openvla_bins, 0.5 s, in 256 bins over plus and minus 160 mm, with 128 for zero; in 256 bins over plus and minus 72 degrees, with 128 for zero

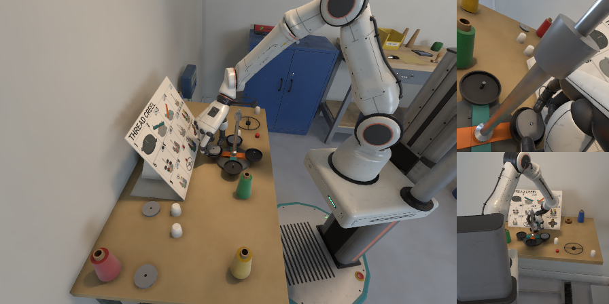R -64 -12 933, -7 75 65, -63 47 -62, 31, tips 22 30 161, 22 102 162, 9 63 96, -14 57 86, -30 57 77. Base. Camera 666, 8 -74 -66

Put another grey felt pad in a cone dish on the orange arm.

128 128 128 128 128 128 61 127 125 130 128 131 131 128 128 128 128 128 128 128 128 128 128 128 128
